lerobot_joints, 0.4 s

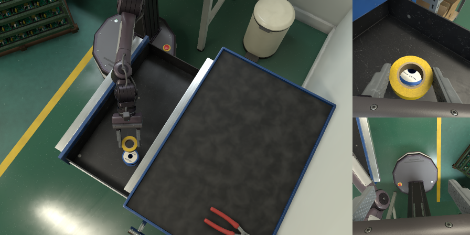R joints 147 9 -102 95 -84 55 173, 376 16 1241, 0 0 -100, 0 -100 0, 110. L joints 19 -9 31 76 17 -32 160, 629 454 798, 66 43 -62, 55 -83 0, 60. Torso joints 747. Camera 828 766 2081, -28 -16 -95, -51 86 1
{"right_j1.pos": 146.6, "right_j2.pos": 9.4, "right_j3.pos": -102.2, "right_j4.pos": 95.5, "right_j5.pos": -83.8, "right_j6.pos": 55.1, "right_j7.pos": 172.9, "right_grip.pos": 100, "left_j1.pos": 18.6, "left_j2.pos": -9.4, "left_j3.pos": 31.4, "left_j4.pos": 75.9, "left_j5.pos": 17.4, "left_j6.pos": -32.0, "left_j7.pos": 160.0, "left_grip.pos": 55, "t1.pos": 746.6}

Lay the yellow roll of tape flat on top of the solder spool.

{"right_j1.pos": 146.6, "right_j2.pos": 9.4, "right_j3.pos": -102.2, "right_j4.pos": 95.5, "right_j5.pos": -83.8, "right_j6.pos": 55.1, "right_j7.pos": 172.9, "right_grip.pos": 100, "left_j1.pos": 19.9, "left_j2.pos": -10.3, "left_j3.pos": 33.8, "left_j4.pos": 73.6, "left_j5.pos": 16.3, "left_j6.pos": -30.0, "left_j7.pos": 158.3, "left_grip.pos": 50, "t1.pos": 747.0}
